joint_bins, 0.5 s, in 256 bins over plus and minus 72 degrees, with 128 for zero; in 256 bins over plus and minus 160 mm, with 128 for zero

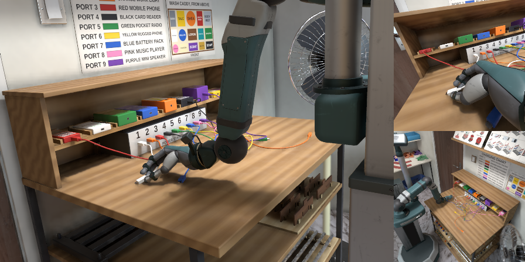R joints -99 68 101 -60 62, -77 638 797, -63 57 -54, 59 79 16, 14, tips 15 33 124, 23 62 125, 6 62 125. Torso joints 645. Base. Camera -640 8 1117, 75 61 -25, 61 -79 -8

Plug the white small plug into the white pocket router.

128 125 129 132 128 43 128 128 128 128 128 128 128 128 128 128 128 128 128
